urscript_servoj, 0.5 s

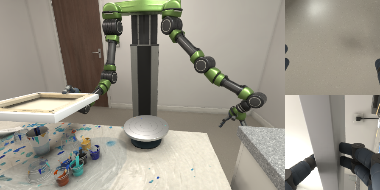R joints 12 11 65 -14 75 -158, 692 -267 944, 93 18 31, 31 2 -95, 19, tips 0 -20 146, 12 16 145, -12 16 145. L joints 49 44 27 0 -111 -1, 422 615 665, -1 -2 -100, -66 -75 2, 126, tips 0 75 145, 12 -74 147, -12 -74 147. Torso joints 544. Camera 1278 190 1182, -93 -14 -34, -15 99 -1
servoj([0.2023, 0.1917, 1.1431, -0.2393, 1.3071, -2.7663]) # right
rq_move(217) # right
set_thumb([0.000, -0.020, 0.146]) # right
set_index([0.012, 0.016, 0.145]) # right
set_middle([-0.012, 0.016, 0.145]) # right
servoj([0.8579, 0.7599, 0.4663, -0.0017, -1.9432, -0.0095]) # left
rq_move(0) # left
set_thumb([0.000, 0.075, 0.145]) # left
set_index([0.012, -0.074, 0.147]) # left
set_middle([-0.012, -0.074, 0.147]) # left
set_torso([0.544])

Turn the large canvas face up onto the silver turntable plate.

servoj([0.2211, 0.1935, 1.2324, -0.2543, 1.5591, -2.4267]) # right
rq_move(248) # right
set_thumb([0.000, 0.008, 0.132]) # right
set_index([0.012, -0.002, 0.138]) # right
set_middle([-0.012, -0.002, 0.138]) # right
servoj([0.8579, 0.7602, 0.4652, -0.0017, -1.9423, -0.0095]) # left
